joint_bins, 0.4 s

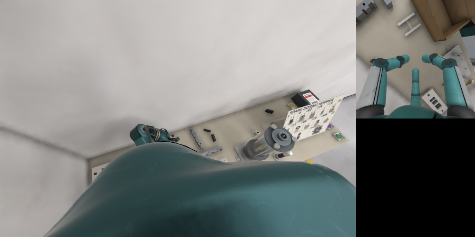R joints -12 -3 109 -45 -110 -126, 299 -34 938, -36 -12 -92, -42 91 5, 33, tips 0 -25 152, 22 13 152, -21 12 152. Torso joints 825. Base. Head -20 62. Camera 90 -22 1700, 44 -16 -88, -34 -94 0

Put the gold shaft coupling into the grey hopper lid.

61 130 107 142 134 165 58 128 128 128 128 128 128 128 128 128 128 128 128 128 128 128
